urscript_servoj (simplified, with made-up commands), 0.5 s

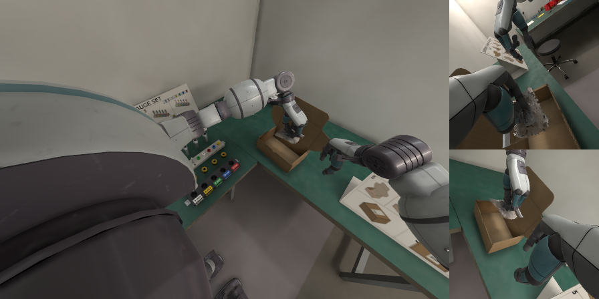R joints 71 36 -70 115 45 -71 38, 621 29 1002, 0 0 -100, 80 59 0, 28, tips 21 24 154, 22 91 155, 8 55 93. L joints 52 39 -30 87 87 -86 -61, 686 226 964, 0 -8 -100, -5 100 -8, 0, tips 15 -60 131, 29 -59 135, 9 -56 78. Torso joints 543. Base. Camera 111 56 1514, 40 46 -80, 75 -66 0
right: servoj([1.2418, 0.6222, -1.2144, 2.0129, 0.7875, -1.2444, 0.6619])
right: rq_move(194)
right: set_thumb([0.021, 0.024, 0.154])
right: set_index([0.022, 0.091, 0.155])
right: set_middle([0.008, 0.055, 0.093])
left: servoj([0.9026, 0.6751, -0.5230, 1.5248, 1.5207, -1.5081, -1.0567])
left: rq_move(255)
left: set_thumb([0.015, -0.060, 0.131])
left: set_index([0.029, -0.059, 0.135])
left: set_middle([0.009, -0.056, 0.078])
set_torso([0.543])
set_base([0.000, 0.000, 0.0000])

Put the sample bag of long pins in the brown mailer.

right: servoj([1.2407, 0.6234, -1.2139, 2.0111, 0.7894, -1.2411, 0.6601])
right: rq_move(195)
right: set_thumb([0.021, 0.023, 0.154])
right: set_index([0.022, 0.092, 0.155])
left: servoj([0.9190, 0.6301, -0.5358, 1.4537, 1.5394, -1.5163, -1.1353])
left: set_thumb([0.028, -0.075, 0.120])
left: set_index([0.032, -0.043, 0.120])
left: set_middle([0.009, -0.056, 0.079])
set_base([0.000, 0.000, 0.0003])
